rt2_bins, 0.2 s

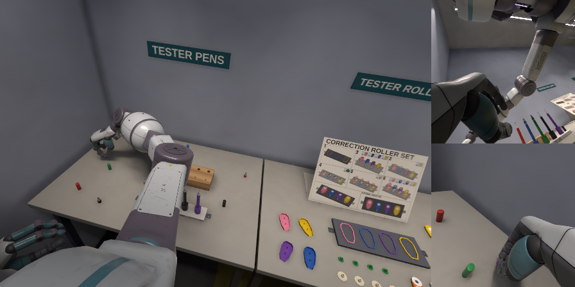R 739 362 885, -2 8 -100, -18 98 8, 0, tips 21 44 153, 24 70 155, 9 54 88. L 293 178 966, 78 -57 -26, -21 15 -97, 30, tips 22 -33 154, 30 -83 155, 6 -84 154. Base. Camera 74 -304 1598, 79 13 -60, 23 -97 8

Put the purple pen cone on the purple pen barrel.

0 121 105 143 128 128 130 254 128 128 128 128 128 128 128 128 126 128 128 128 128 128 128 191 128 128 128 128 128 128 128 128 128 128 128 128
